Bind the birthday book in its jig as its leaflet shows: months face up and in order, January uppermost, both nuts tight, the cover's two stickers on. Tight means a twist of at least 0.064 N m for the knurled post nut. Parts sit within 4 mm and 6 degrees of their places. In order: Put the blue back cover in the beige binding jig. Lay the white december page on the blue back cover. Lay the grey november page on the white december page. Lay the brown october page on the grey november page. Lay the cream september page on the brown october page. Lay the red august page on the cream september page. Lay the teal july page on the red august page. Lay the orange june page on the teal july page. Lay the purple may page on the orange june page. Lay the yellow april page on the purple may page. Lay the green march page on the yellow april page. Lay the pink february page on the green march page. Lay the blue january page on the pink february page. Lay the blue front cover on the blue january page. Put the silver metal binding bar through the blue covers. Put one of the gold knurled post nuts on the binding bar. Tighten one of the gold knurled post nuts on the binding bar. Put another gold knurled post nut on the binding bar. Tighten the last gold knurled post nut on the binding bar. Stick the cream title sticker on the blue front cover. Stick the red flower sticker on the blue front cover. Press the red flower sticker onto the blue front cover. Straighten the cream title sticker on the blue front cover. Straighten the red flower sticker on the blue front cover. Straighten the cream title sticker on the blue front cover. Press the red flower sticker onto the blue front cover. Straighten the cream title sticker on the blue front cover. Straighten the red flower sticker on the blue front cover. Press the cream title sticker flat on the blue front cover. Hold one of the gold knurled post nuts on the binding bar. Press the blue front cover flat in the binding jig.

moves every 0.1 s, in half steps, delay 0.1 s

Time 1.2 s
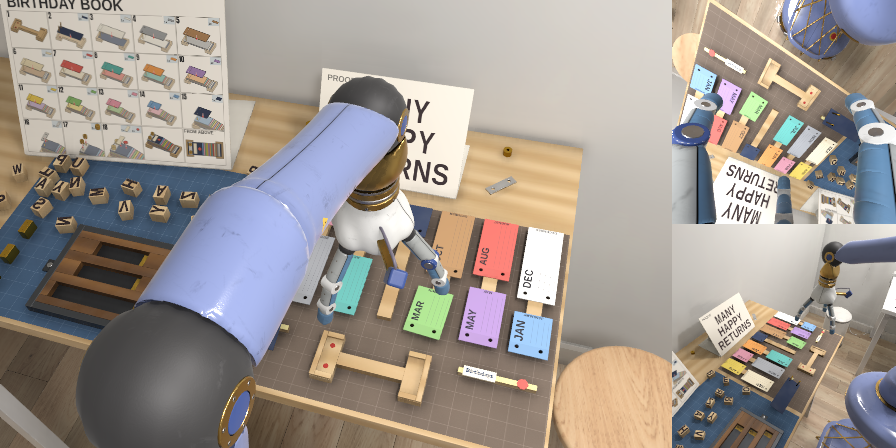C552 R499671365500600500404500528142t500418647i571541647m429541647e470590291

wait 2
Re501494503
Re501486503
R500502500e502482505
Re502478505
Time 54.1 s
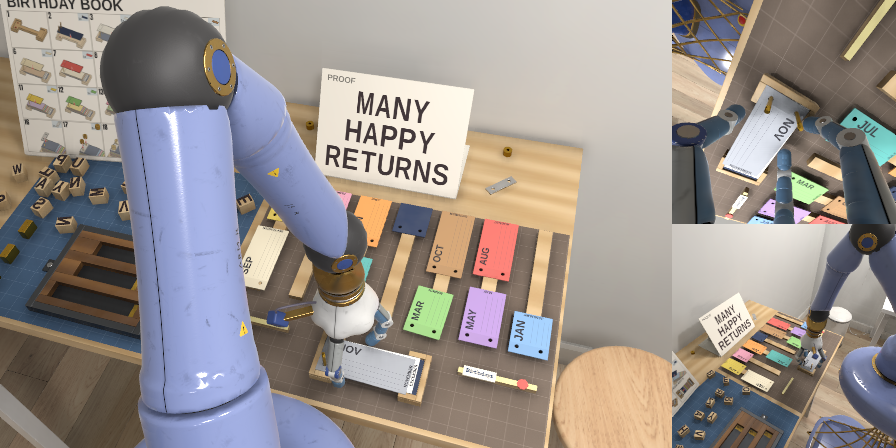C552 R489719367501600501528498596064t500443647i525519649m473516648e463581349

Rt500503500i508496499
Ri508495499m499500499
R498500499500500500500i508495498
Ri508496498
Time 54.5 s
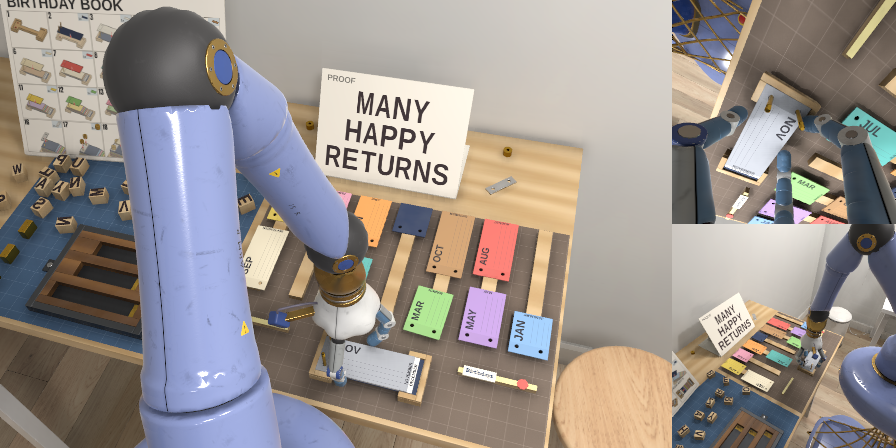C552 R489719367501600501529499596062t500446647i526516647m472516647e463581350

hold
Ri509497500
R499500497i504497501
Ri500497502
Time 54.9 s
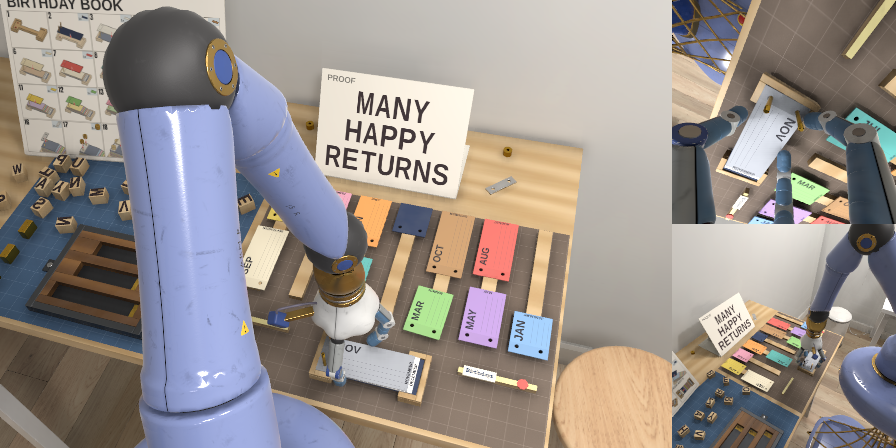C552 R489720367501600501529499596065t500446647i531516646m472516647e463581350

Ri496497502
Ri495498502
Ri493498500
Ri491498498
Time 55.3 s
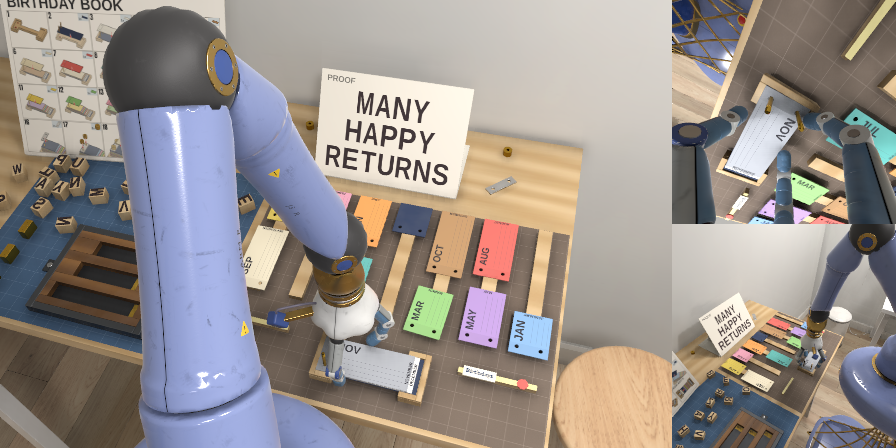C552 R489719367501600501529498596064t500446647i530516648m472516647e464581349

Ri491498496
R504500502i494499497
R502494505i499498497
R500476504i504498499
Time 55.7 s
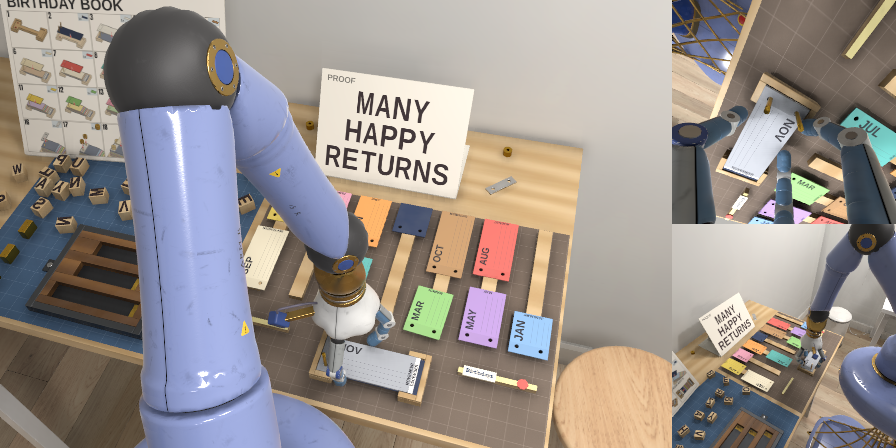C552 R489719367501600501529499596059t500446647i522516645m472516647e464581350

R502460505500498500500i506500501
R516454519500482500500i505501502
R532456537500464500500e491492490
R543476548498450499500i501501501
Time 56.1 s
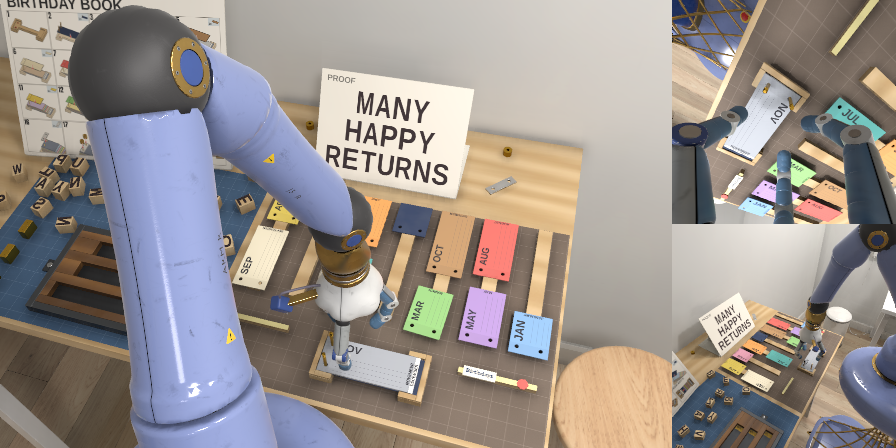C552 R492711371501600502519498598062t500446647i527515646m472516647e460578345

R547494554498442499500
R549502555500436500500
R545502553500434500500
R542502550500434500500
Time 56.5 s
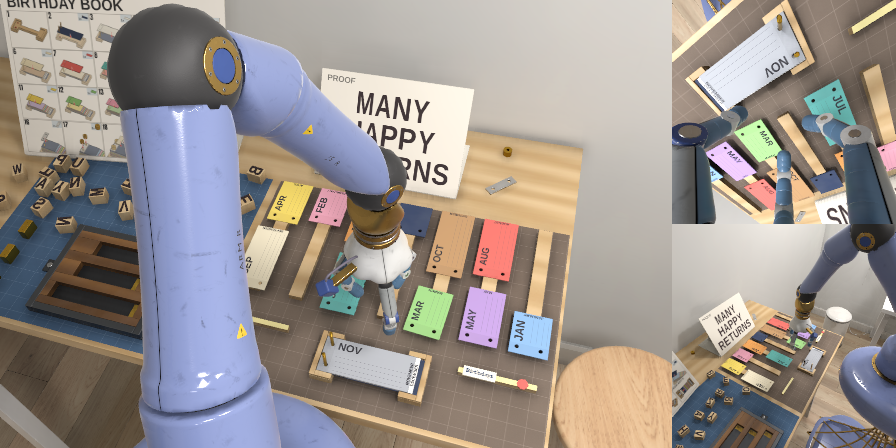C552 R501709381500600501480499598063t500446647i528516646m472516647e465580349

R540502549500434500500
R542502550502434501500e535524519
R543502552502434501500
R545502553500436500500
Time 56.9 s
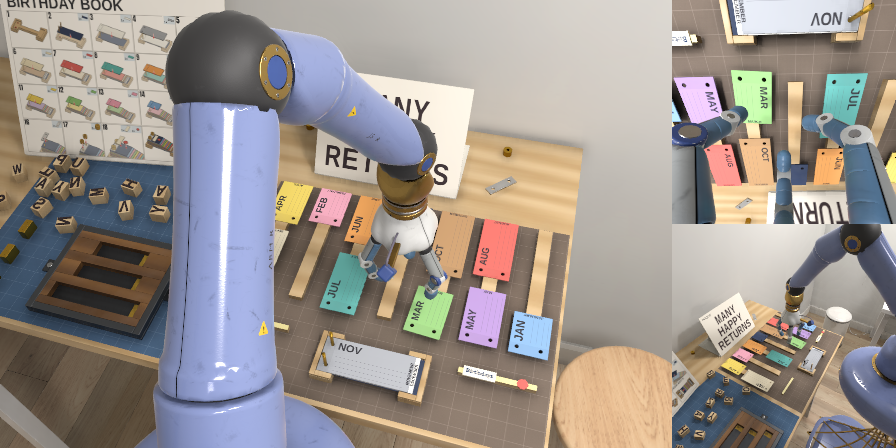C552 R511709394500600500429500571063t500446647i528516646m472516647e473585354

R550504557500440500500
R553510561503450499500
R551516560503462499500
R533528540501480498500
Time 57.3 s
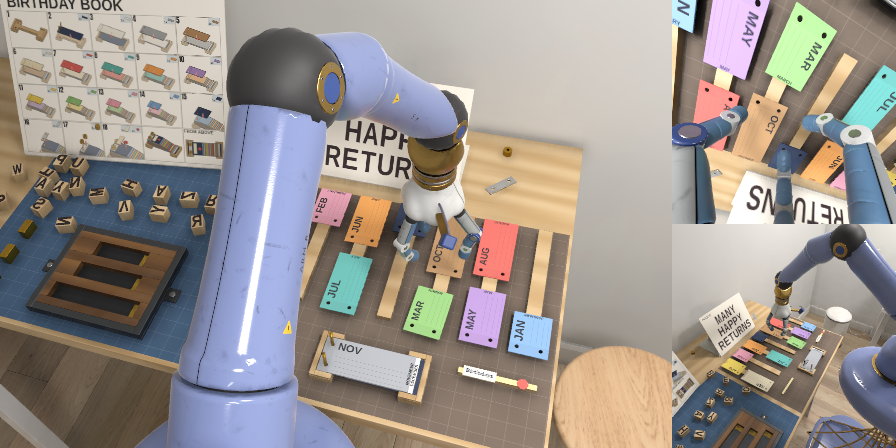C552 R522711407500600500406500535063t500446647i528516646m472516647e483593359

R513536516
R502524505
hold
hold
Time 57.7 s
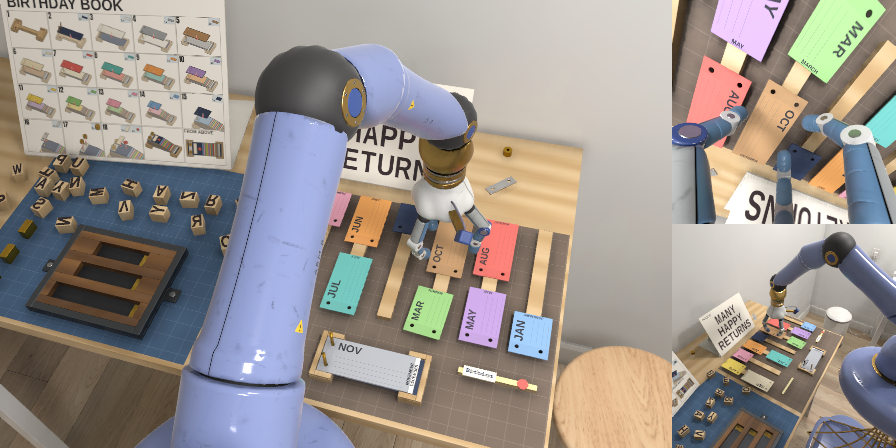C552 R525717411500600500405501530063t500446647i528516646m472516647e487601363

R499500497502500501500
hold
hold
R498510499
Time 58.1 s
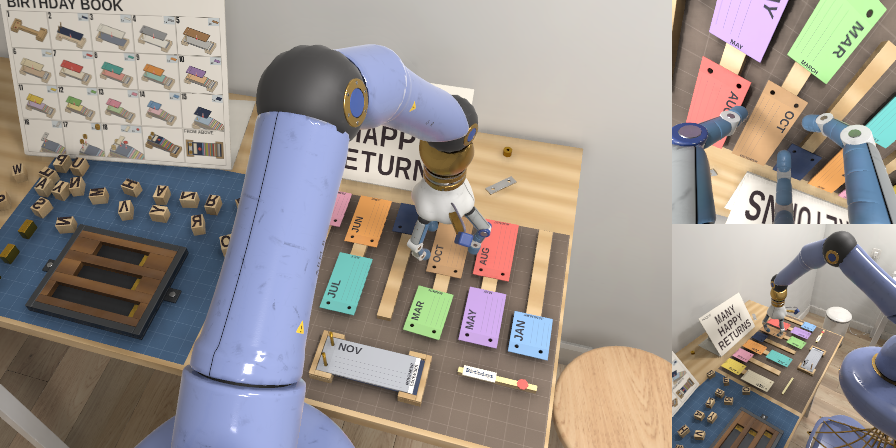C552 R525717411500600500405500530063t500446647i528516646m472516647e487601362

R497520497
R497520497
R498516499
R500510500
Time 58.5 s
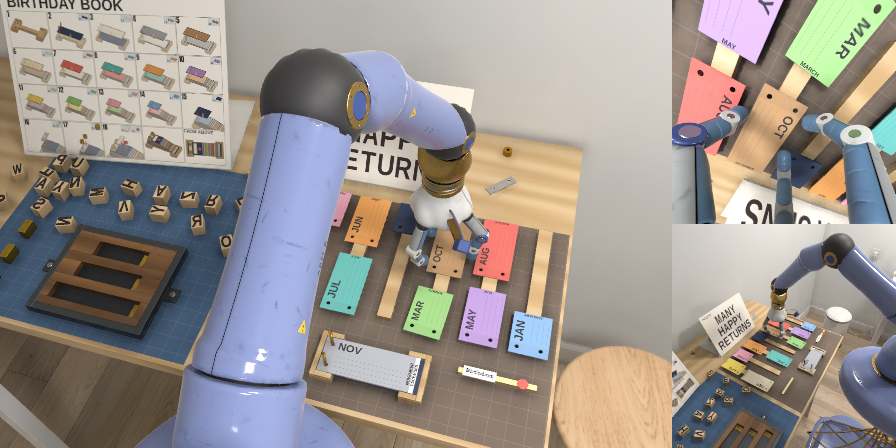C552 R525720410500600500405500530063t500446647i528516646m472516647e488602363

hold
R500502500
hold
hold
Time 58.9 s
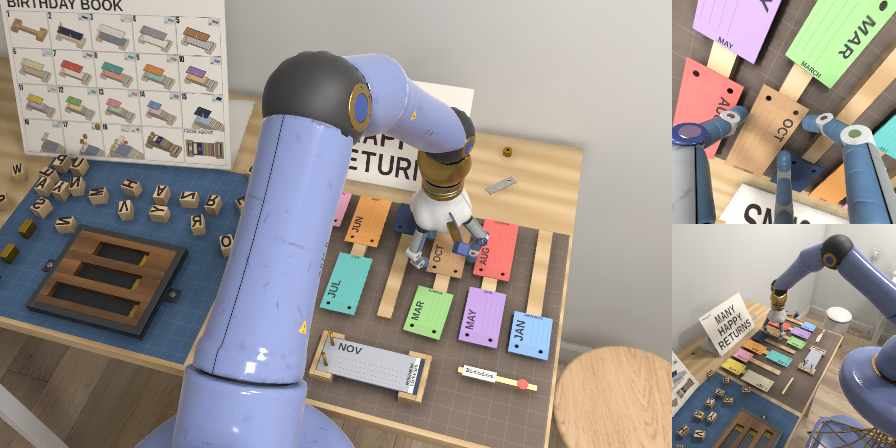C552 R525722410500600500405500530063t500446647i528516646m472516647e488603364

hold
Rt500514500i495498501m505497501
hold
Rt500514499i495497501m506497500
Rt500516497i495496500m506495499
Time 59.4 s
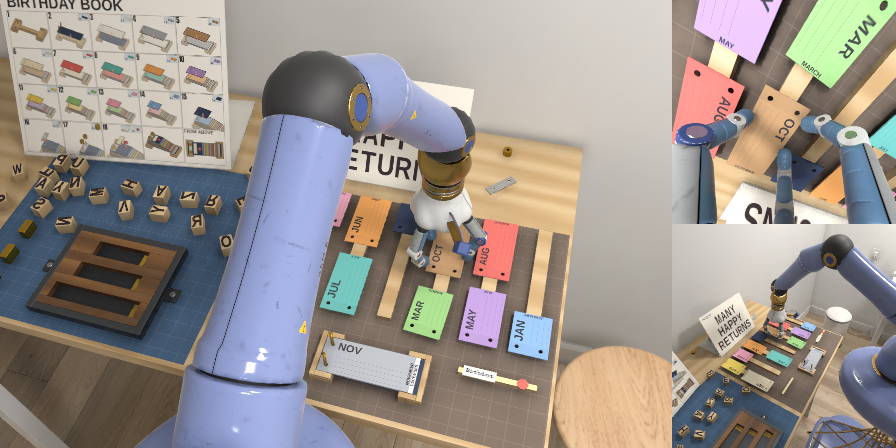C552 R525721410500600501405500530053t500456647i525515648m475515648e488603363

Rt500515497i495495500m506494499
Rt500515497i495494499m506493498
Rt500515497
Rt500515497
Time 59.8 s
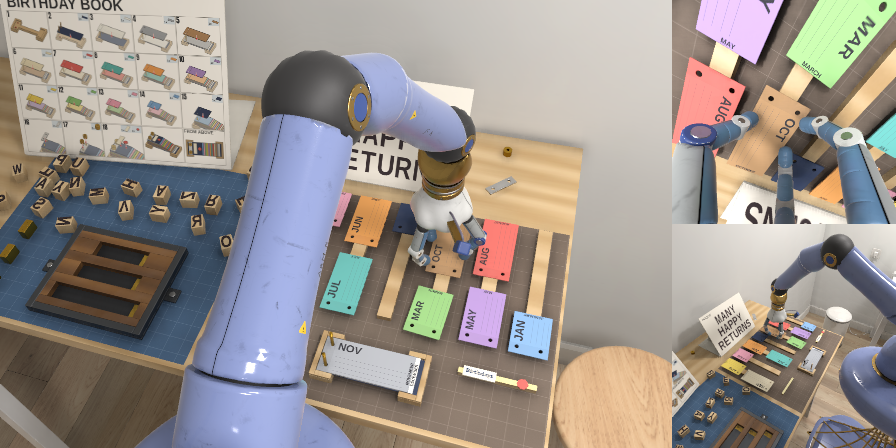C552 R525721410500600500405500530049t500459647i523515649m477515648e488603363

Ri497494499m505492498
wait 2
R498486499
R496466498500502500500e486480492
R493444491500518500500e476464486
R485436479500534500500e470454479
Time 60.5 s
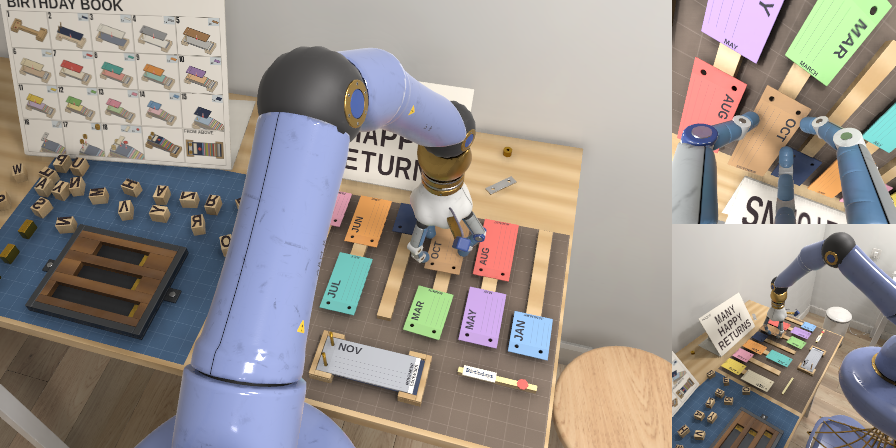C552 R525718410500600500405500530048t500460647i523516649m477516649e487601362

R474456463499548502500e464456477
R464480451499560502500
R462492445498566499500
R463496448498566499500
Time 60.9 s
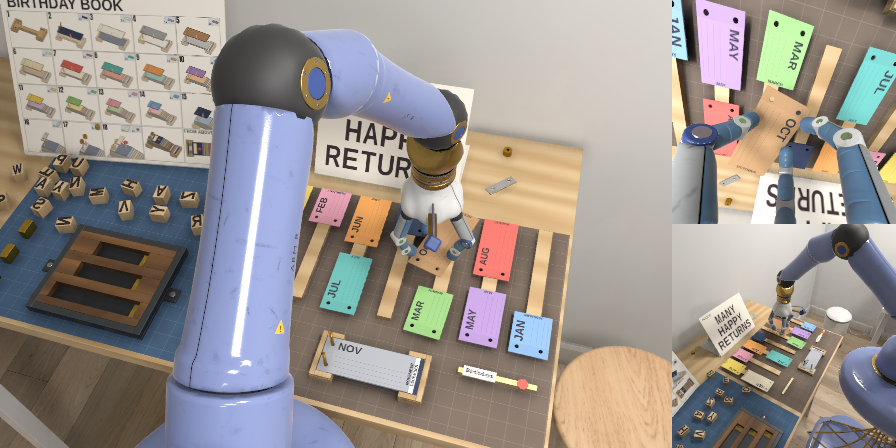C552 R519708402500600501421499562048t500460647i523516649m477517649e479591357

R465498449497566501500
R464500451497566501500
R464500451500566500500
R463498448500566500500e459482483
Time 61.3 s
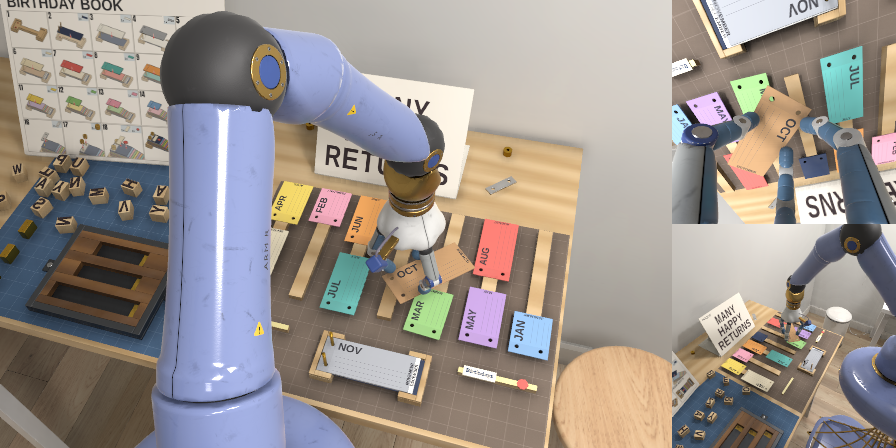C552 R511708391500600500462500593048t500460647i523516649m477517649e471585353

R460498445497566501500e457482483
R458498444497562501500e465480479
R455500436500552500500e469478474
R455502436500538500500
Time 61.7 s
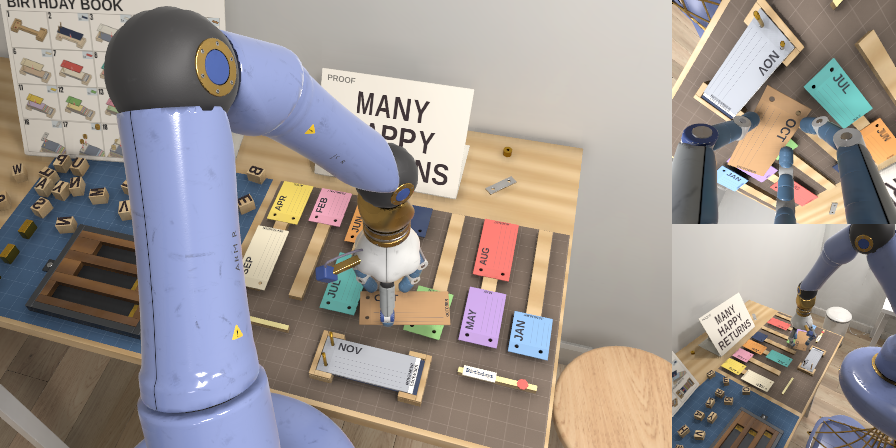C552 R502707379500600500512500599048t500460647i523516649m477517649e463580348

R463506448498522499500
R475508466
R486506481
R493504491
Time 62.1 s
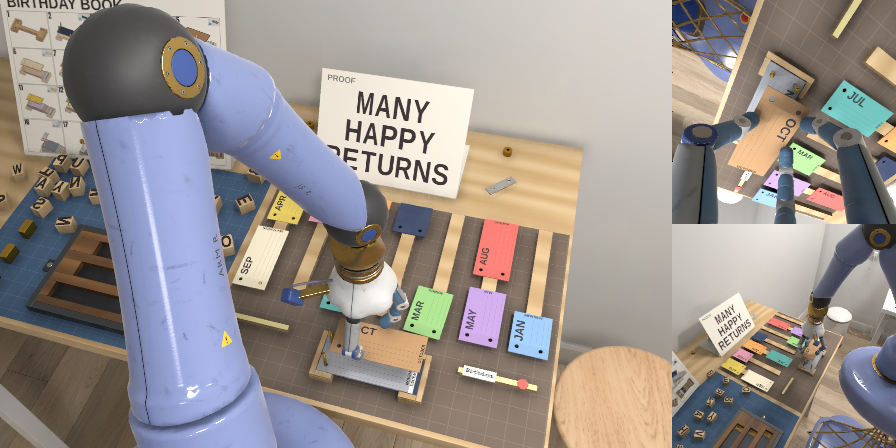C552 R495709367501600501530499595048t500460647i523516649m477517649e459576343

R497502497
R498500499499500502500
R500500500
hold
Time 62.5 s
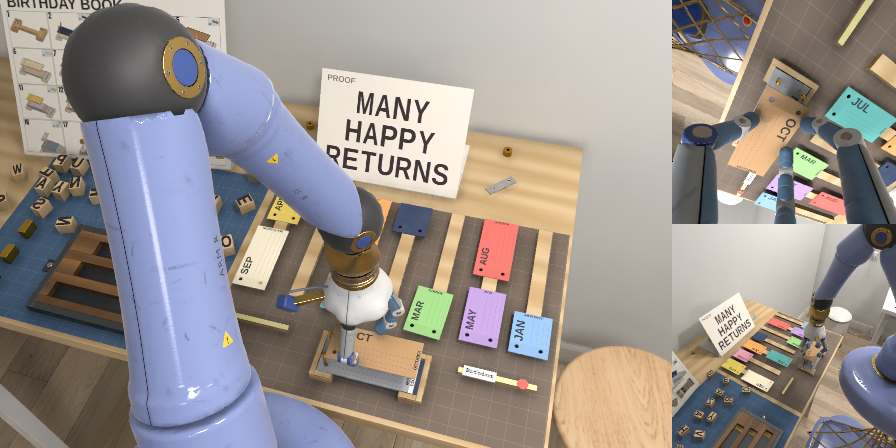C552 R493709366500600500530500595048t500460647i523516649m477517649e460576343

hold
R489500500504500500500
R478502502506500500500
R480504501504500500500
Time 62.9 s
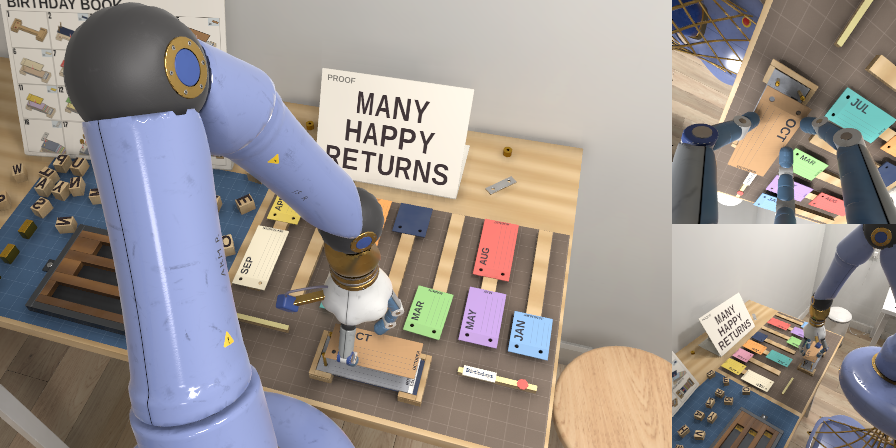C552 R493709366500600501530499595048t500460647i523516649m477517649e460576343

R488506502
R497504503
R498504504
hold
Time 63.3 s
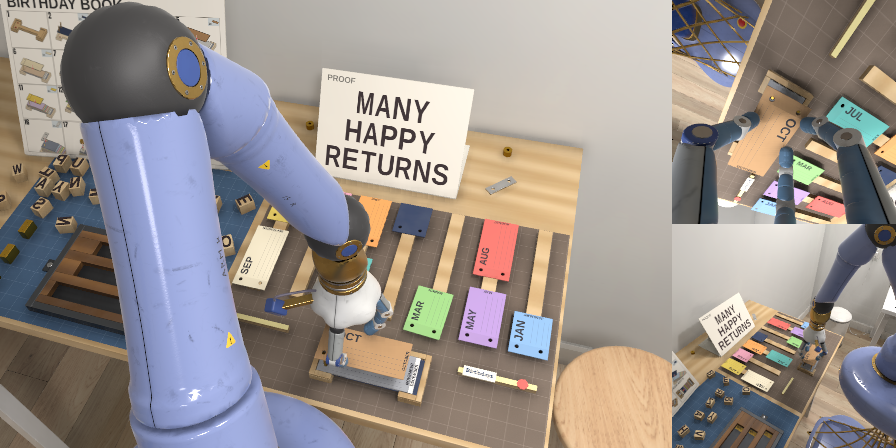C552 R490710367500600503530497595048t500460647i523516649m477517649e460575342

R498500499
R499500497
R499500497
R501500498
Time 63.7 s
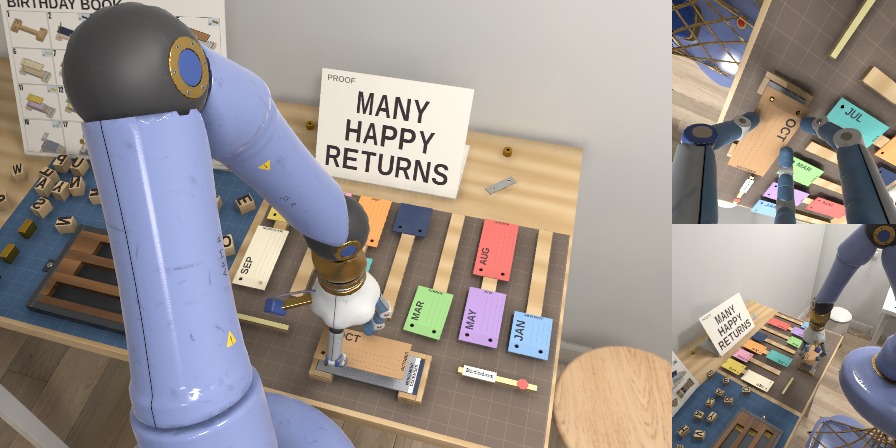C552 R489711367500600503530497595048t500460647i523516649m477517649e460575343

R503500497
R503502499
R502502501
R501502503
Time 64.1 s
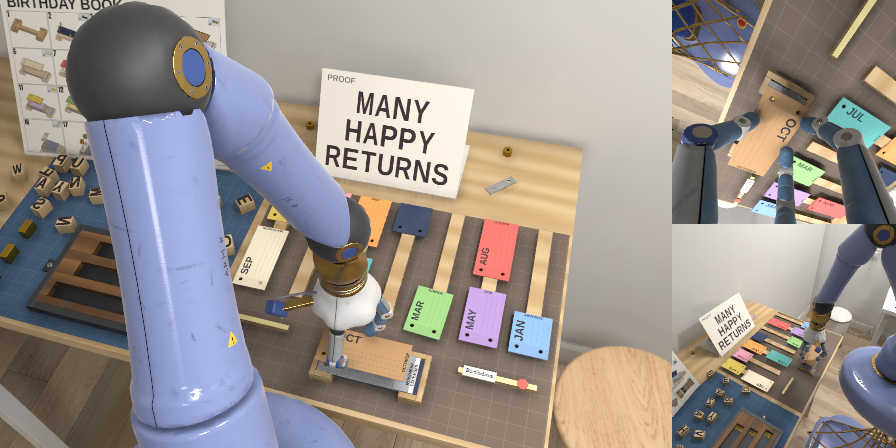C552 R490711366500600503530497595048t500460647i523516649m477517649e461575343

R499504502
R498510499
R498516499
R500520500
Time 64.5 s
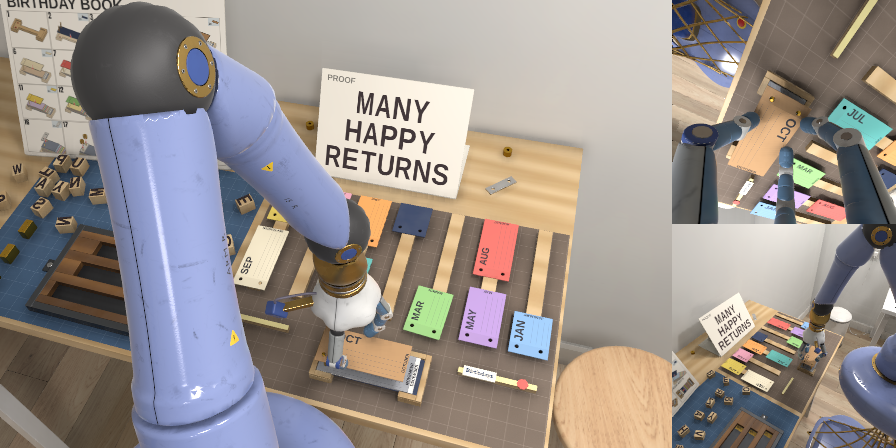C552 R489712367500600503530497595048t500460647i523516649m477517649e461576344

R500520500
R500520500
R501518498
R500510500
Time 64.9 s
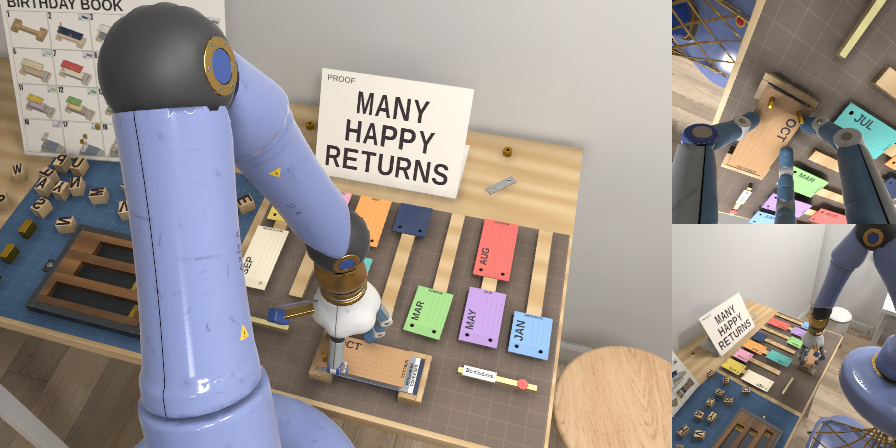C552 R489717367500600503530497595048t500460647i523516649m477517649e465579347

R500504500
hold
hold
hold
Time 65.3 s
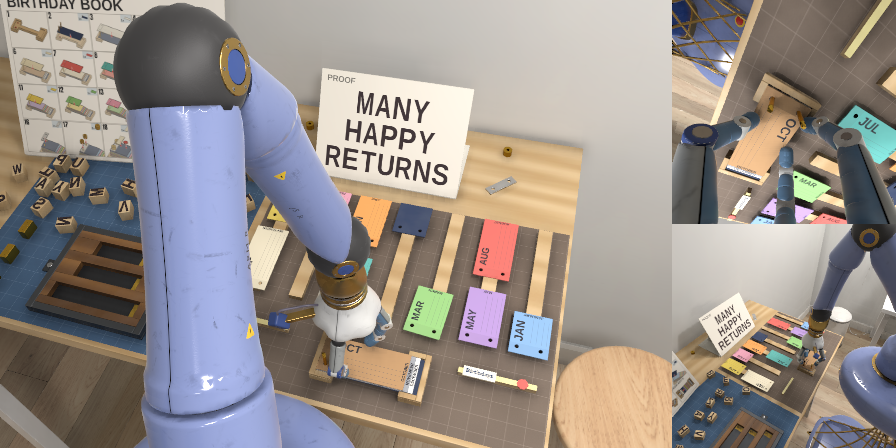C552 R489719367500600503530497595048t500460647i523516649m477517649e466580348

Rt500485500i503502500m497502500
Rt500483501i505503500m496503500
Rt500483500i506504500m494504500
Rt500490499i503501499m497501499
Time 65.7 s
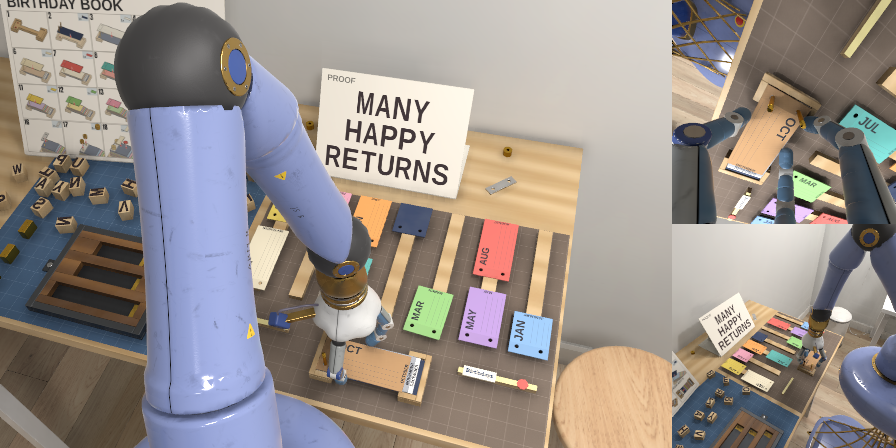C552 R490719367500600503530497595062t500447647i526518649m475518649e466580348

Rt500499499i500498498m499498498
Rt500503500
Ri500498499
Rm499499500
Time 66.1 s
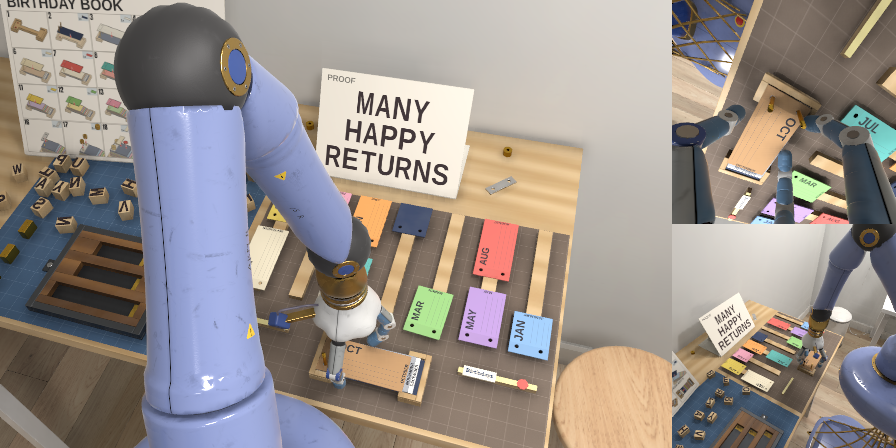C552 R490719367500600503530497595064t500444647i527517647m473517647e466580348

Rm499499500
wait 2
R502498505
R503492508
R500476504
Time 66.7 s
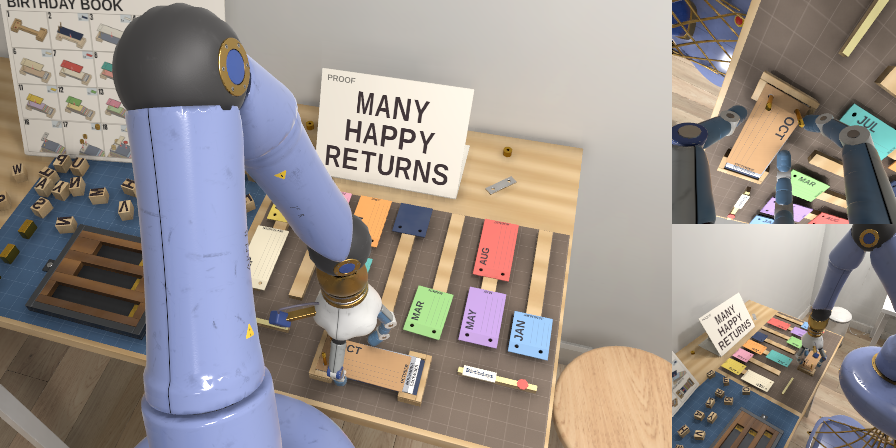C552 R490718367500600503530497595063t500445647i528516647m472516647e466580348

R496460505500496500500
R476458521500482500500
R457464541498464499500e446492480
R448480552498448499500e453504494
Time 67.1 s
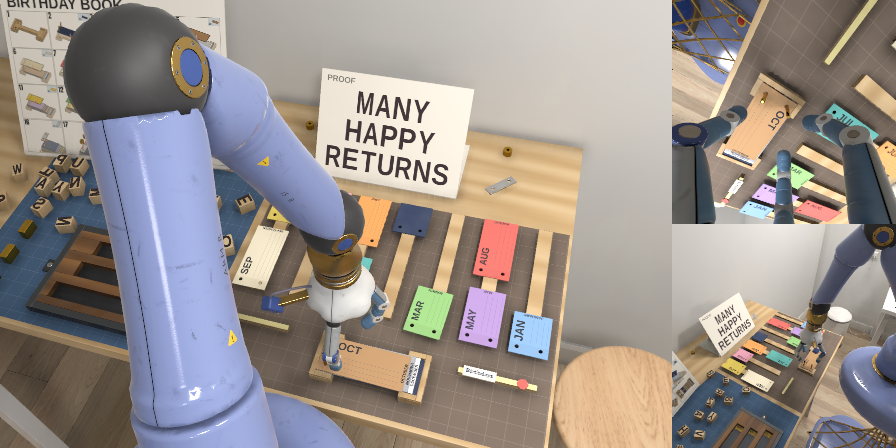C552 R486710371500600503521497598063t500445647i528516647m472516647e460576343

R446496553498440499500e469510507
R449502550498434499500e478512511
R450504549500434500500e483514510
R450502549499432502500
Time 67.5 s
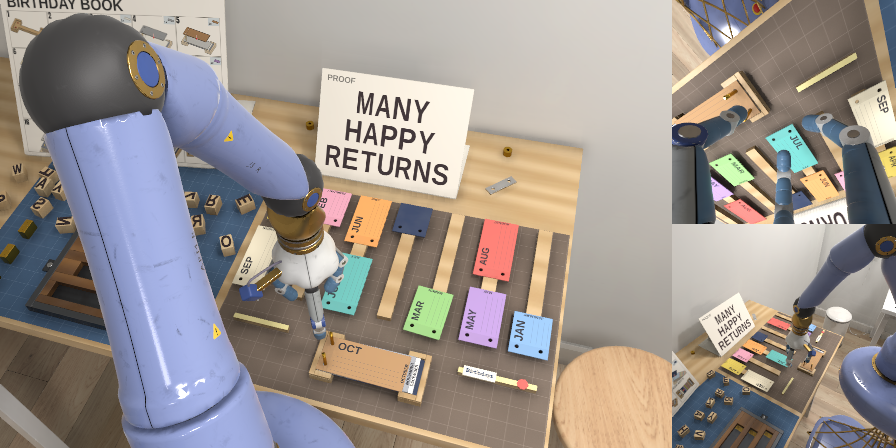C552 R475709382500600501474498596063t500445647i528516647m472516647e451578344

R453502546500432500500
R451502547500432500500
R450502549500434500500
R449502550500436500500
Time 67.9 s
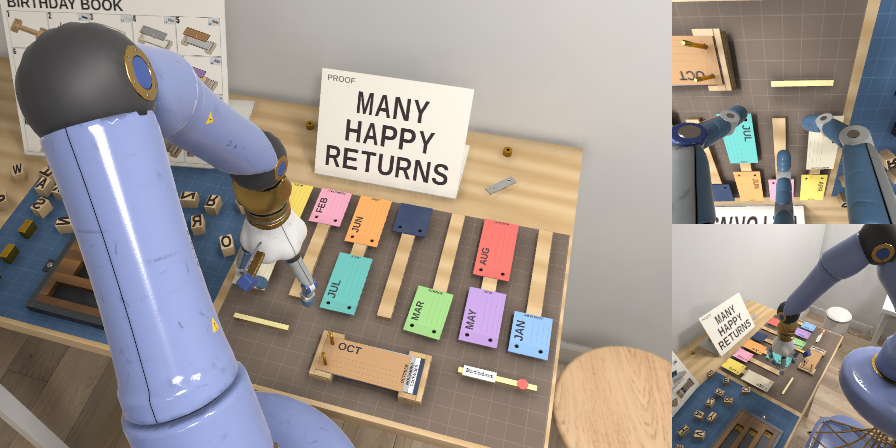C552 R463709392499600500429499570063t500445647i528516647m472516647e448581346

R446502553500438500500e480522518
R440508557500448500500
R440516556502462501500
R460528540502480501500
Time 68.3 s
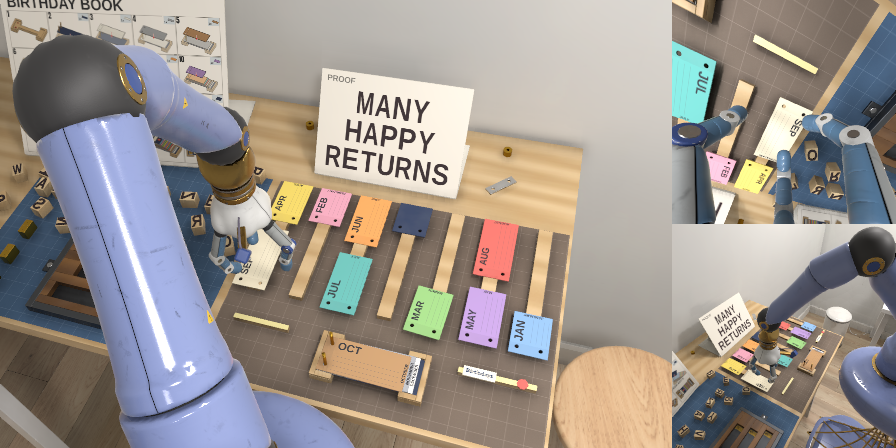C552 R451711404500600499406500534063t500445647i528516647m472516647e444586351

R482536517502494501500
R497526503
R500508500
hold
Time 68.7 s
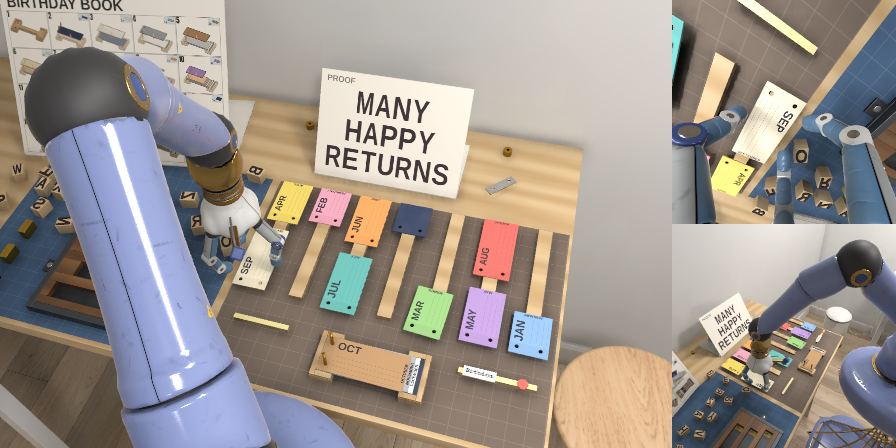C552 R447717408500600500404500528063t500445647i528516647m472516647e442593355

hold
R500510500
R500520500
R500518500
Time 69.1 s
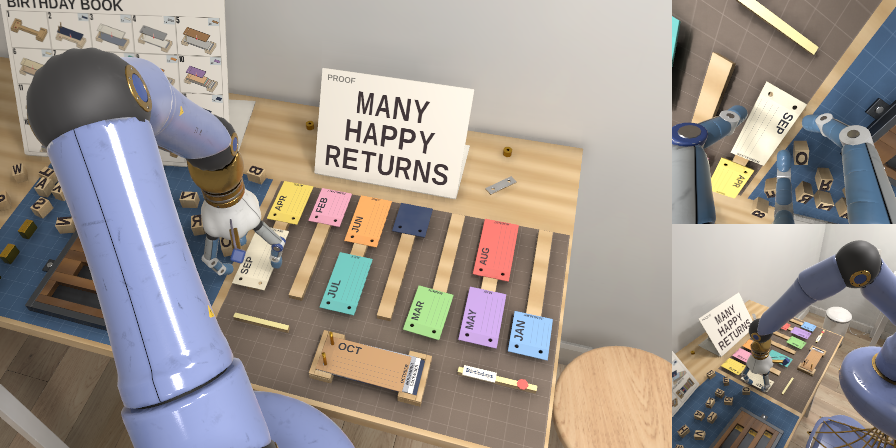C552 R447718408500600500404500528063t500445647i528516647m472516647e442593356

R500514500
R500510500
R500506500
hold
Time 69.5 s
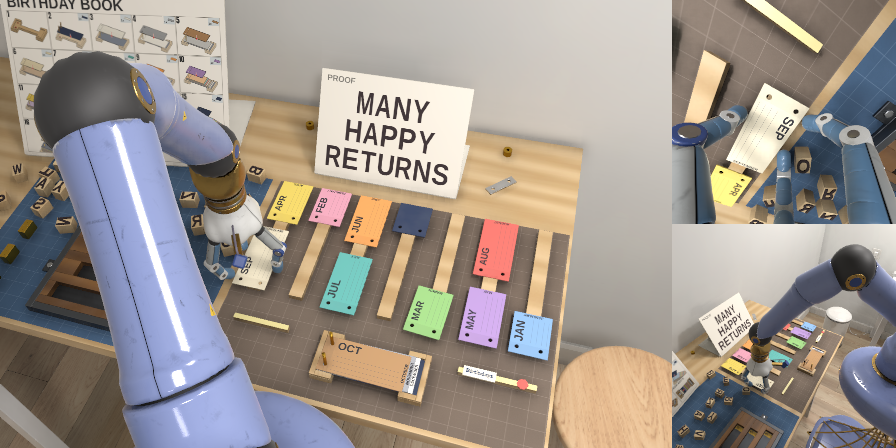C552 R447721408500600500404500528063t500445647i528516647m472516647e442595357

hold
Rt500511500i494496500m506497500
Rt500515500
Rt500514500i494496500m506497500
Rt500514498i494496499m505496500
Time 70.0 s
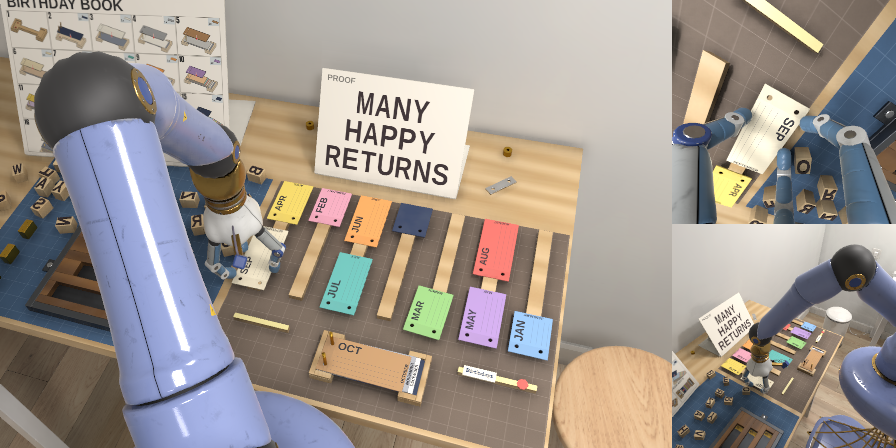C552 R447721408500600500404500528053t500453647i524514647m476514647e442595357

Rt500515498i493495499m505496500
Rt500516497i493494498m505494499
Rt500517496i493491497m506492498
Rt500518495i493489496m507489496
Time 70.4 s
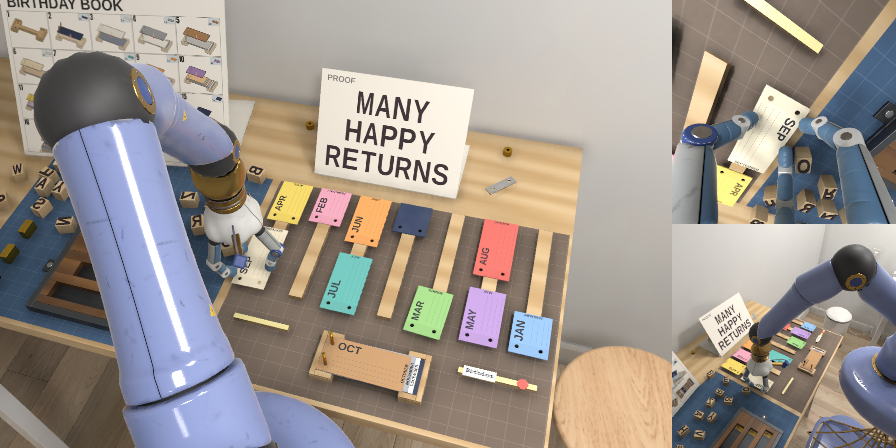C552 R447721408500600500404500528048t500459647i522516649m478515649e442595357

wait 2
R498482499
R501462498500504500500
R514444486500518500500
R528438475500532500500
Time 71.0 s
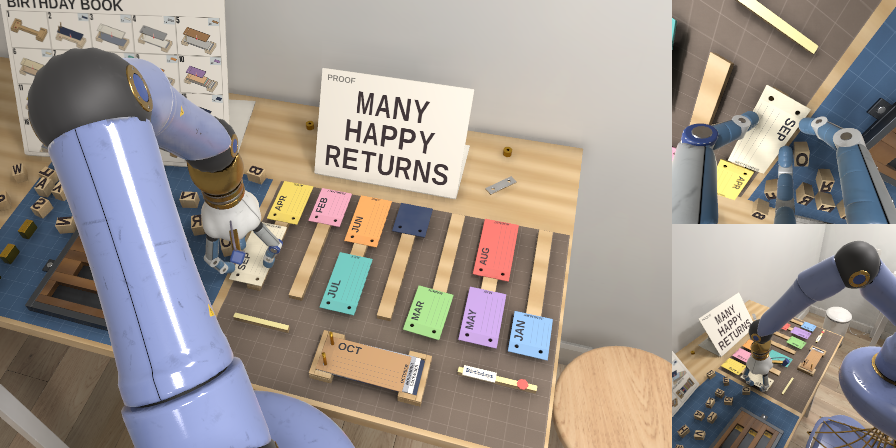C552 R447718408500600500404500529048t500459647i522516649m478515649e442592355

R542456461500548500500e502462464
R555482449498560499500
R555496449498564499500
R557498450498568499500
